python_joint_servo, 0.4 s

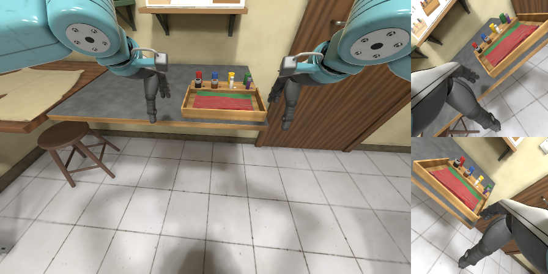R joints 120 43 -73 117 70 -96 70, 575 -162 135, 0 0 -100, 100 -1 0, 96, tips 15 -12 123, 21 106 124, 4 106 126. L joints 131 43 -87 115 75 -88 72, 578 152 136, 0 0 -100, -100 1 0, 96, tips 15 12 123, 21 -106 124, 4 -106 125. Torso joints 84. Base. Head 4 46. Camera 258 5 352, 69 5 -72, 7 -100 0
right.servo_j([2.094, 0.755, -1.282, 2.036, 1.225, -1.675, 1.219])
right.gripper.move(0.096)
right.move_thumb(0.015, -0.012, 0.123)
right.move_index(0.021, 0.106, 0.124)
right.move_middle(0.004, 0.106, 0.126)
left.servo_j([2.285, 0.748, -1.513, 2.016, 1.308, -1.529, 1.258])
left.gripper.move(0.096)
left.move_thumb(0.015, 0.012, 0.123)
left.move_index(0.021, -0.106, 0.124)
left.move_middle(0.004, -0.106, 0.125)
torso.move(0.084)
base.move(0.000, 0.000, 0.000)
head.move(0.071, 0.804)

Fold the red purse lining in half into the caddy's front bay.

right.servo_j([2.094, 0.754, -1.281, 2.034, 1.226, -1.675, 1.218])
right.move_index(0.021, 0.106, 0.125)
right.move_middle(0.004, 0.106, 0.125)
left.servo_j([2.285, 0.748, -1.513, 2.015, 1.308, -1.529, 1.257])
left.move_middle(0.004, -0.107, 0.125)
base.move(0.003, 0.000, 0.000)
head.move(0.070, 0.804)
